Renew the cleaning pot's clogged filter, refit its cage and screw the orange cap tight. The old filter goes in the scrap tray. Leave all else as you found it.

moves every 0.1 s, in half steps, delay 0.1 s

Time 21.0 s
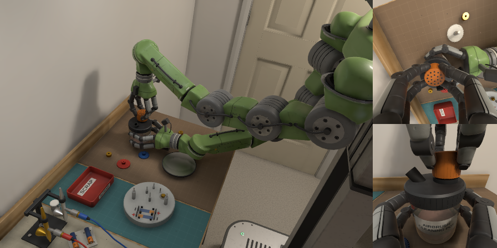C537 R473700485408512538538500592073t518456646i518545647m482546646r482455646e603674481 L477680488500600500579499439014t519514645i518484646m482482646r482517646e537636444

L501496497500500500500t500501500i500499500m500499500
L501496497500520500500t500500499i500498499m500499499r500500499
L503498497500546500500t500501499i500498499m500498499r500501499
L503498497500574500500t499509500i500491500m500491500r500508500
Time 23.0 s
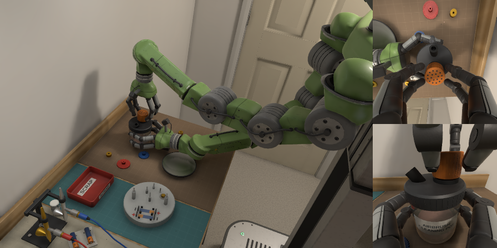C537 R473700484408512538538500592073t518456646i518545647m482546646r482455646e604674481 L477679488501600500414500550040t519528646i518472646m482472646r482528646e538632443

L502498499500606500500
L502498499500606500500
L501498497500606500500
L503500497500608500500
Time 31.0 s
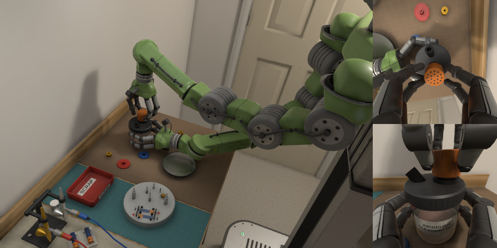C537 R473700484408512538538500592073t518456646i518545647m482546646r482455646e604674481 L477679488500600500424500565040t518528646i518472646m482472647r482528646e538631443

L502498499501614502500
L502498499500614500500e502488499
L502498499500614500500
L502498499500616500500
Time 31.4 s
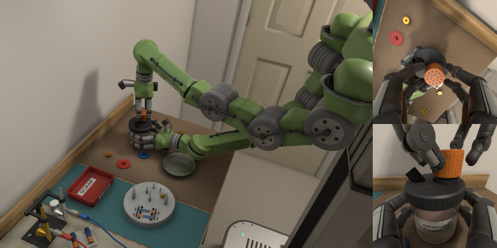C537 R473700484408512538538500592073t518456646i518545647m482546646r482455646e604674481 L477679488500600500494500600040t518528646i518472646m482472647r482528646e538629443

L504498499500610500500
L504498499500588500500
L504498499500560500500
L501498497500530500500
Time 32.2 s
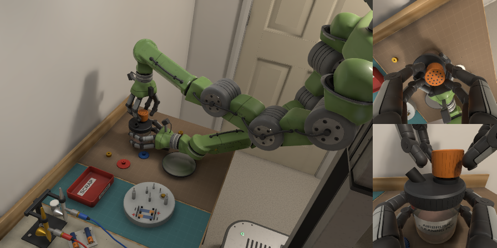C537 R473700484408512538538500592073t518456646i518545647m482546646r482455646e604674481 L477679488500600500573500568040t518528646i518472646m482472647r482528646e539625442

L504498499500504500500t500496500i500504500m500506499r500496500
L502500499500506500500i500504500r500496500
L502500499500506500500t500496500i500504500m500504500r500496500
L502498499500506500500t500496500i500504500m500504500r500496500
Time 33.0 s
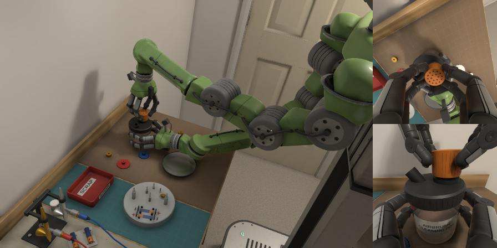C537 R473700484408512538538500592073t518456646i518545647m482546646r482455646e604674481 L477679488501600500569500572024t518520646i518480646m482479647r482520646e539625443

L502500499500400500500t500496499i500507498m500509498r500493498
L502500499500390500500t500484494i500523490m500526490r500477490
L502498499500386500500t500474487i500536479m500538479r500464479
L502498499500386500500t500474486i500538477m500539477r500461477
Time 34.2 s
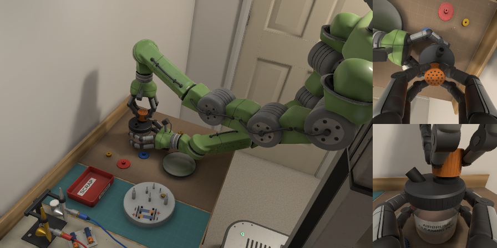C537 R473700485408512538538500592073t518456646i518545647m482546646r482455646e604674481 L477679488500600500400500502015t520515645i518484645m482484645r482516645e538633443

L502496499500386500500
L502496499500386500500
L502496499500386500500
L504496499500386500500
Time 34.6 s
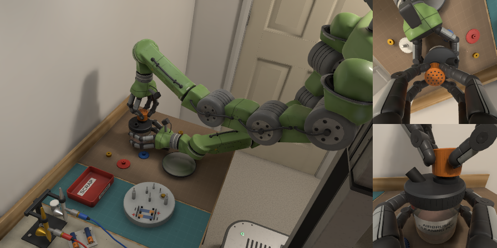C537 R473700485408512538538500592073t518456646i518545647m482546646r482455646e604674481 L477679488500600500437500422015t520515645i518484645m482484645r482517645e537635443

L502496499500386500500
L502496499500386500500
L504496499500386500500
L503498497500386500500
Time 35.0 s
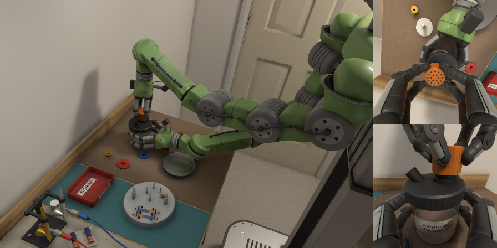C537 R473700484408512538538500592073t518456646i518545647m482546646r482455646e604674481 L477679488500600500513500401015t520515645i518484645m482484645r482517645e537636444

L501498497500388500500
L501500497500406500500
L504498499500428500500
L504496499500460500500
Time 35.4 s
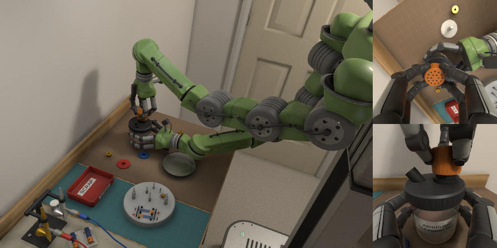C537 R473700484408512538538500592073t518456646i518545647m482546646r482455646e604674481 L477679488500600500568500427015t520515645i518484645m482484645r482517645e537636444

L502494499
L502492499
L504492499
hold
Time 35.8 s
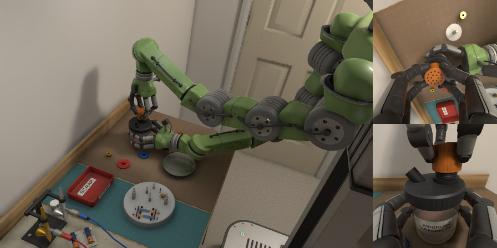C537 R473700484408512538538500592073t518456646i518545647m482546646r482455646e604674481 L477678488500600500576500435015t520515645i518484645m482484645r482517645e537635444

hold
Lt498477488i501537478m501537478r501462478
Li501537478m501537478r501462478
L503496497i501537478m501537478r501462478
L503492497i501537478m501537478r501462478
L503484497i501537477m501537477r501462477
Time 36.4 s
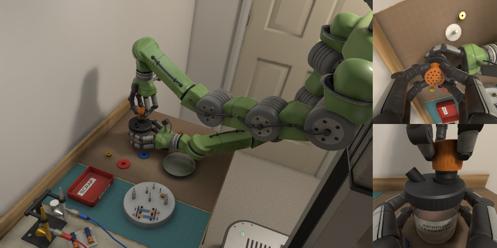C537 R473700484408512538538500592073t518456646i518545647m482546646r482455646e604674481 L477677488500600500576500435015t519515645i518484645m482484645r482517645e537635444

L502474499i501537477m501537477r501462477
L502468499500504500500i501537478m501537478r501462478
L503472497498524501500i501537478m501537478r501462478
L504480494500550500500i502537478m502537478r502462478
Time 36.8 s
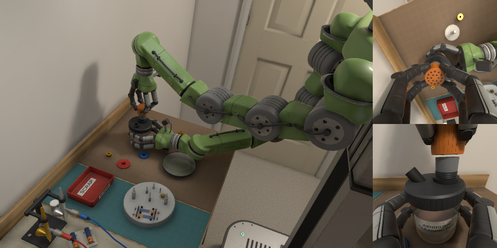C537 R473700484408512538538500592073t518456646i518545647m482546646r482455646e604674481 L477672488500600500574500433015t519515645i518484645m482484645r482517645e536633444

L506484487500572500500i502537477m502537477r502462477
L508486479500586500500i502537477m502537477r502462477
L509492463500592500500i502537478m502537478r502462478
L511498450499594498500i502537478m502537478r502462478
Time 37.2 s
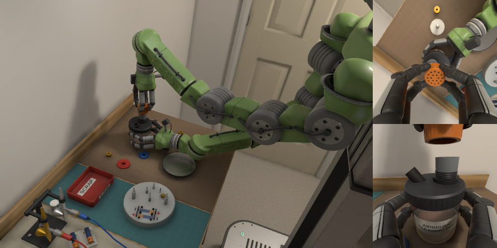C537 R473700484408512538538500592073t518456646i518545647m482546646r482455646e604674481 L477670485500600500531500405015t519515645i518484645m482484645r482517645e537633443

L513502441497594499500i502537478m502537477r502462477
L514504441498594501500i502537478m502537477r502462477
L514512441500594500500i502537478m502537477r502462477
L514518441499592498500i502537478m502537477r502462477
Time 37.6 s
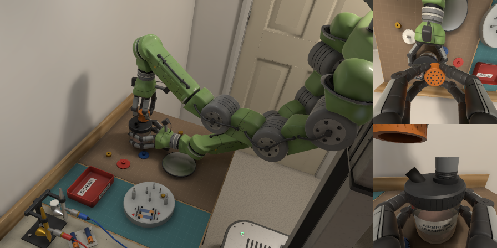C537 R473700484408512538538500592073t518456646i518545647m482546646r482455646e604674481 L480671472499600501458500409015t519515645i518484645m482484645r482517645e541636434

L513530443497592499500i502537478m502537477r502462477
L512538446497592499500i502537478m502537477r502462477
L512550448497594499500i502537478m502537477r502462477
L511556448500594500500i502537478m502537477r502462477
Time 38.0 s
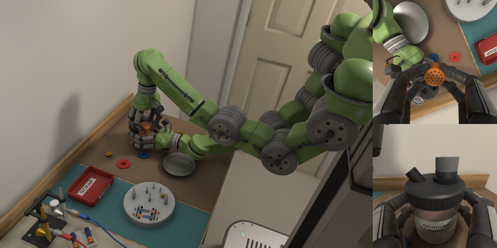C537 R473700484408512538538500592073t518456646i518545647m482546646r482455646e604674481 L481677462500600500415500447015t519515645i518484645m482484645r482517645e545639428

L511564450500594500500i502537478m502537477r502462477
L511566450500592500500i502537478m502537477r502462477
L512570452498588501500i502537478m502537477r502462477
L509572457498576501500i502537478m502537477r502462477
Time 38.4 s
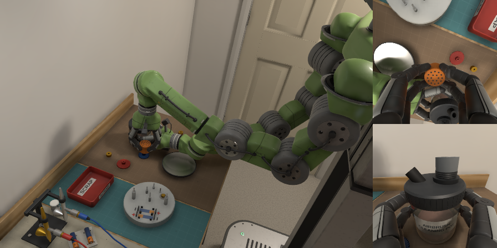C537 R473700484408512538538500592073t518456646i518545647m482546646r482455646e604674481 L484692451500600500402500518015t519515645i518484645m482484645r482517645e552648419

L506568473500550500500i502537478m502537477r502462477
L505558488500522500500i502537478m502537477r502462477
L504542499i502537478m502537477r502462477
L503528501i502537478m502537477r502462477
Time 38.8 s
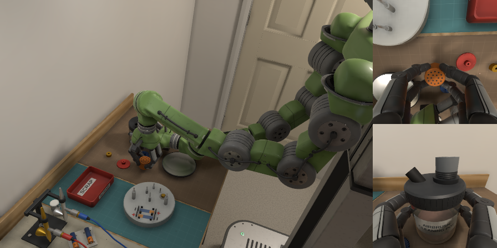C537 R473700484408512538538500592073t518456646i518545647m482546646r482455646e603674481 L484704447500600500408500540015t519515645i518484645m482484645r482517645e554653417

L503514501i502537478m502537477r502462477
Li502537478m502537477r502462477
Li502537478m502537477r502462477
Li502537478m502537477r502462477
Lt499482492i502529485m502530485r502470485
Lt499494497i501511496m501511496r501489496
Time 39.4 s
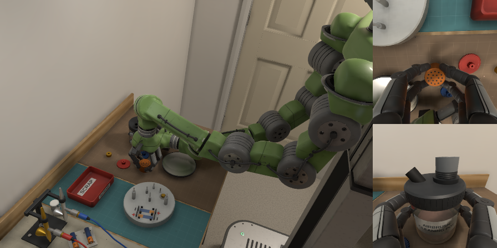C537 R473700484408512538538500592073t518456646i518545647m482546646r482455646e603674481 L484706447500600500408500539015t519515645i518484645m482484645r482517645e554655417

L502500499500498500500t500501500i500499500m500499500r500500501
Rt500530495r500545486 L502500499500496500500t500501500i500499500m500499500r500501500
L502500499500494500500t500501500i500499500m500499500r500501500
L502490499t500501500i500499500m500499500r500501500
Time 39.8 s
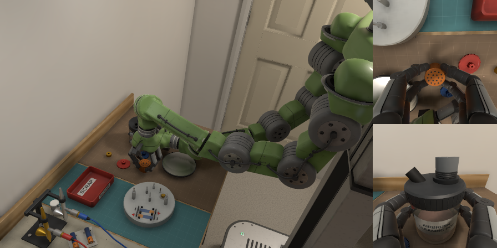C537 R473700484408512538538500592073t518456646i518545647m482546646r482455646e603674481 L484706447500600500407500538019t519518645i518482646m482481646r482519646e554655417

L500474500t500506500i500494500m500494500r500505500
L499448504499502503500t499514500i500486500m500486500r500513500
L500428513496506506500t499519501i500481500m500482500r500519500
L498418528492512513500t499512501i500487500m500487500r500513500
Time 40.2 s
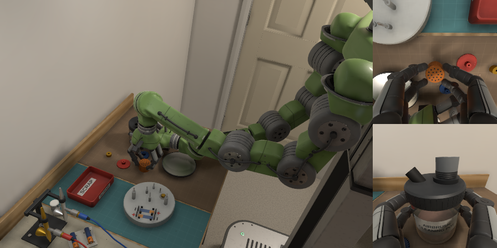C537 R473700484408512538538500592073t518456646i518545647m482546646r482456646e603674481 L484701447500600500407500537033t519525645i518476646m482475646r482525646e554653417

L496420539487520519500i500494501m500494501
L494426546481524521500
L493430549480524521500
L493436551480522521500
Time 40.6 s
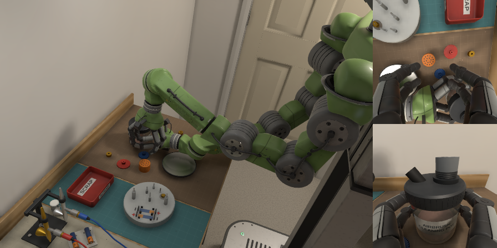C537 R473700484408512538538500592073t518456646i518545647m482546646r482455646e603674481 L483686454488599492413493548058t518537646i518463647m482463647r482537646e555646423

L493440551480522521500
L491450551479524519500
L490462554477524520500
L491474556477522520500
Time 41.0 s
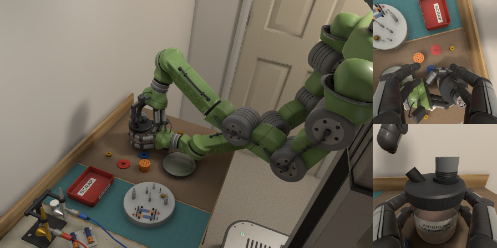C537 R473700484408512538538500592073t518456646i518545647m482546646r482455646e603674481 L480674464471594482423489563057t518537646i518463647m482463647r482537646e556639431

L491484557475522521500
L492492559475522519500
L490496560474520517500
L491500556476518516500
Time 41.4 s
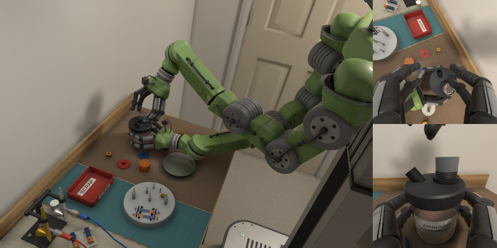C537 R473700484408512538538500592073t518456646i518545647m482546646r482455646e603674481 L477670476456585471436492576057t518537646i518463647m482463647r482537646e558637441

L493502549480516515500
L495502535485512511500
L496500520492508507500
L499500509497504503500
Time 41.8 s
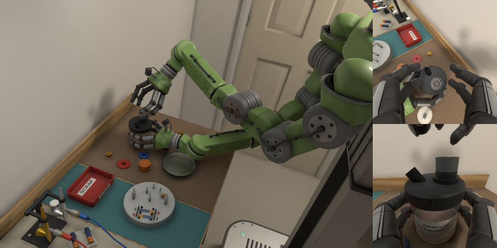C537 R473700484408512538538500592073t518456646i518545647m482546646r482455646e603674481 L475670486444575464445499584057t518537646i518463647m482463647r482537646e558634450

hold
hold
hold
hold
hold
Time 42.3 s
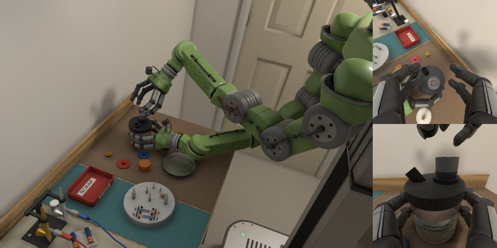C537 R473700484408512538538500592073t518456646i518545647m482546646r482455646e603674481 L475670487443574464446500584057t518537646i518463647m482463647r482537646e558635450

hold
L502506499t500495501i500506500m500506500r500495501
L504514499t500489501i500511500m500511500r500489501
L504526499498500501500t500488500i500512500m500512500r500488500
L503530497t500489500i500512500m500512500r500488500
L503528497i500506500m500506500r500494500
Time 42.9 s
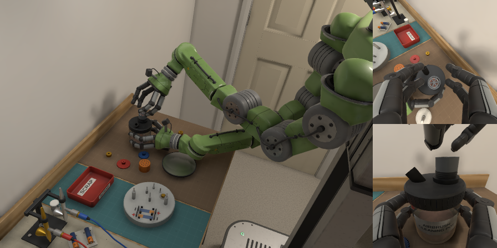C537 R473700484408512538538500592073t518456646i518545647m482546646r482455646e603674481 L475673487443574464446500584039t518527647i518472647m482472647r482529647e558636450

L501520497t500496500i500504500m500505500r500495500
L502510499t500496498i500505498m500506498r500495498
Lt500499499i500501499m500503499r500496499
hold
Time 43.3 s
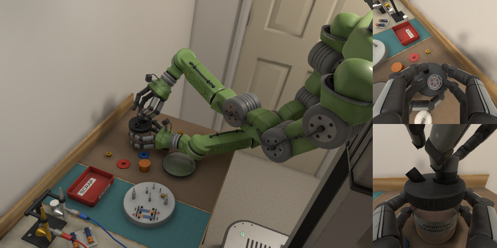C537 R473700484408512538538500592073t518456646i518545647m482546646r482455646e603674481 L475677486443574463446500584023t518519647i518480646m482478647r482522647e559638449

Li500499501r500496500
Lm500503500
Lm500504500r500495500
L501494497m500505499r500495499
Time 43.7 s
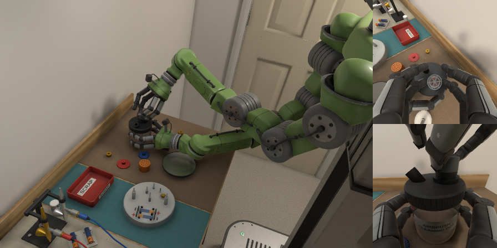C537 R473700484408512538538500592073t518456646i518545647m482546646r482455646e603674481 L475677487443574463446500584023t518519646i518480647m482478647r482522647e559638449

L501486497
L502476499
L499468498m500506498r500494498
L486466483500504500500
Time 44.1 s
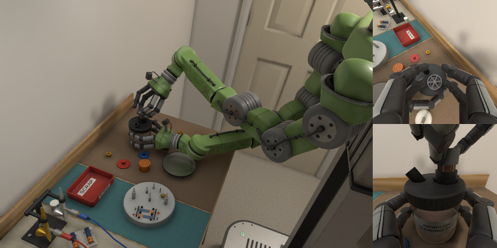C537 R473700484408512538538500592073t518456646i518545647m482546646r482455646e603674481 L475674487443574463446500584023t518519646i518480647m482478647r482522647e559637449

L470472466500506500500
L451488445500508500500m500507498r500494498
L436502432500510500500
L432520427502512499500r500493498
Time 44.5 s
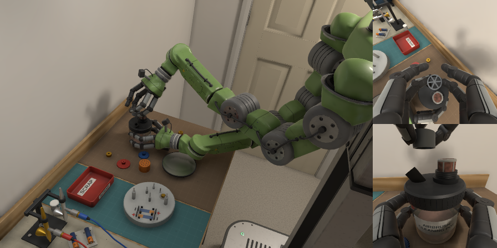C537 R473700484408512538538500592073t518456646i518545647m482546646r482455646e603674481 L467670479442574466450500587023t518519646i518480647m482478647r482521647e557637446

L435538429500512500500
L439556434501510502500m500508498
L443566441501508502500
L448572443501506502500m500508497r500492498
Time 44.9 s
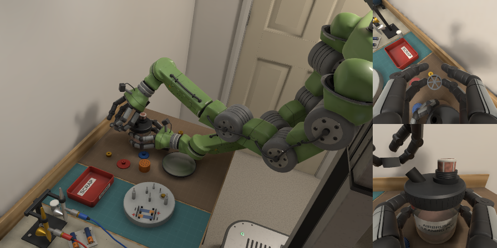C537 R473700484408512538538500592073t518456646i518545647m482546646r482455646e604674481 L453679465440574471456500590023t518519646i518480647m482478647r482521647e552643437

L449572447501506502500m500509497
L454574450501508502500
L461572456r500491497
L476566472500504500500m500509497
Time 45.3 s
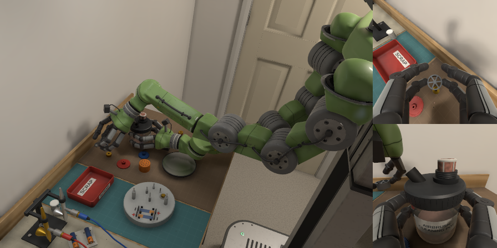C537 R473700484408512538538500592073t518456646i518545647m482546646r482455646e604674481 L443694454438574473460500592023t518519646i518480647m482479647r482522647e548649431

L490554489
L499540498r500491497
L503526501m500510497
L503512501r500490497
